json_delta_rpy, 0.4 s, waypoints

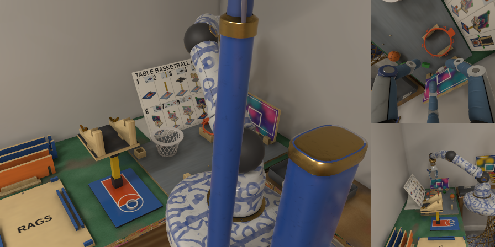R 524 -307 1049, -2 1 -100, 40 -92 -1, 56, tips 0 -36 147, 31 18 146, -31 18 146. Base. Camera -461 493 1657, 72 -45 -53, -52 -85 1

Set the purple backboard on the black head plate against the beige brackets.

{"arm": {"position": {"x": -42.8, "y": -144.0, "z": -23.3}, "rotation": {"roll": -0.3, "pitch": 0.1, "yaw": -19.1}, "thumb": {"thumb_x": 0.0, "thumb_y": -0.5, "thumb_z": -0.2}, "index": {"index_x": -0.1, "index_y": 0.5, "index_z": 0.3}, "middle": {"middle_x": 0.2, "middle_y": 0.3, "middle_z": 0.7}}, "base": {"forward": 0.2, "left": 0.1, "turn_left": 0.0}}
